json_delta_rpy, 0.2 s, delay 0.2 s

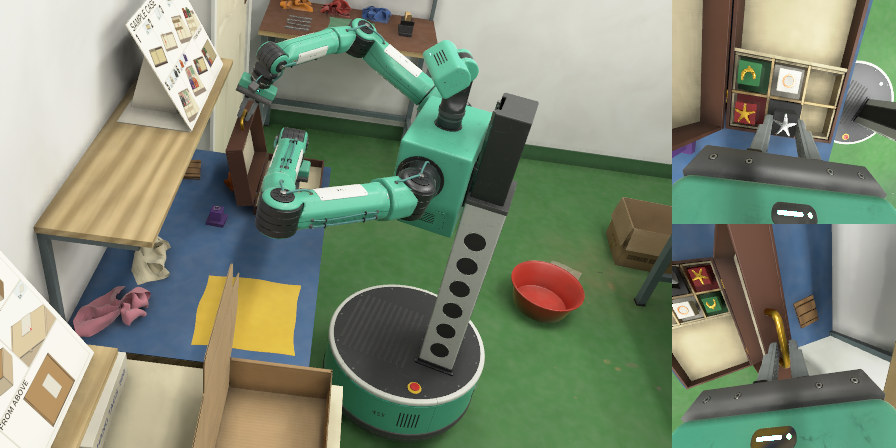R 653 97 1031, 33 11 -94, 89 29 35, 16. L 454 174 864, 7 -20 -98, -95 -31 -1, 33. Base. Camera -142 1690 2007, 22 -76 -61, -92 -36 13

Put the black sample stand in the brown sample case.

{"left": {"position": {"x": 0.7, "y": -0.1, "z": -2.6}, "grip": 0.21}}
